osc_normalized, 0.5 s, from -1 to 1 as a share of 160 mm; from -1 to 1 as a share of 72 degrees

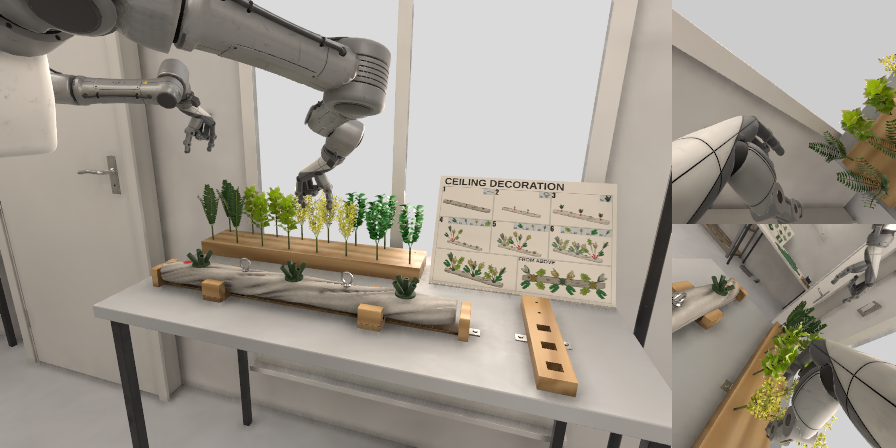R 743 -198 144, 26 0 -97, 2 100 0, 40, tips 12 12 134, 16 89 136, 7 47 80, -11 44 71. L 758 213 286, 1 27 -96, -100 8 1, 45, tips 12 -8 134, 16 -93 135, 7 -47 80, -11 -44 71. Base. Camera -230 -679 397, 88 38 -27, 39 -92 0

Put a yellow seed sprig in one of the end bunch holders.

[0.002, -0.002, -0.051, 0.000, 0.000, 0.000, 0.22, 0.000, 0.000, 0.000, 0.000, 0.000, 0.000, 0.000, 0.000, 0.000, 0.000, 0.000, 0.000, 0.000, 0.000, 0.000, 0.000, 0.000, 0.000, 0.13, 0.000, 0.000, 0.000, 0.000, 0.000, 0.000, 0.000, 0.000, 0.000, 0.000, 0.000, 0.000, 0.000, 0.000, 0.000]
